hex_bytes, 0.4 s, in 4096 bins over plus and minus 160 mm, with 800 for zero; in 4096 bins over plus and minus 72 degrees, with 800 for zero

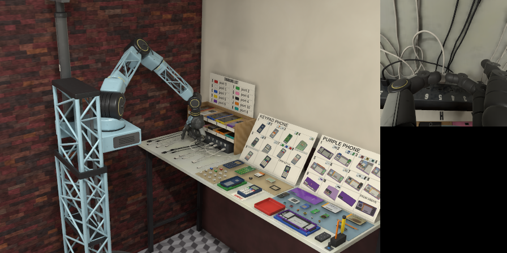R 55 1016 2561, 5 99 16, -73 -7 68, 7, tips 0 -17 158, 30 95 176, 0 13 160, -30 96 176. Camera 1063, 0 34 94, 100 -1 0

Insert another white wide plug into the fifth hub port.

6D07D48BA8027FD805FFF800800800800800800800800800800800800
